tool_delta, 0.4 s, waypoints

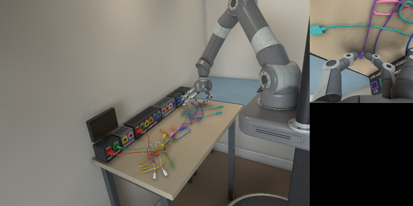R 232 627 1374, -7 98 21, -100 -6 -4, 17, tips 0 -21 175, 30 124 157, 0 19 178, -30 125 157. Base. Camera 653, -5 40 92, 99 13 0

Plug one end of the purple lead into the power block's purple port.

R501500506499501500488t500505501i500499501m500491500r500500500
